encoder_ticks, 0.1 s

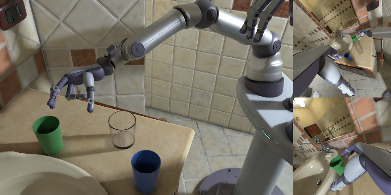R joints -17 59 53 9 5 43, 811 18 1019, 37 82 -43, 92 -39 3, 100, tips 17 -7 137, 28 110 138, 5 110 138, -11 31 88. L joints -54 -2 83 -44 92 51, 347 183 1297, 0 0 -100, -99 -14 0, 106, tips 17 12 136, 28 -115 137, 6 -116 138, -18 -116 134. Camera 762 684 1592, -20 -73 -65, -97 25 1
1849,2724,2647,2152,2104,2535,100,17,-7,137,28,110,138,5,110,138,-11,31,88,1431,2030,2994,1552,3099,2628,106,17,12,136,28,-115,137,6,-116,138,-18,-116,134

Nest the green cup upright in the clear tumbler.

1874,2780,2542,2347,2097,2409,100,17,-7,137,28,110,138,5,109,138,-11,31,88,1432,2030,2994,1552,3099,2627,106,17,12,136,28,-115,137,6,-116,138,-18,-116,134
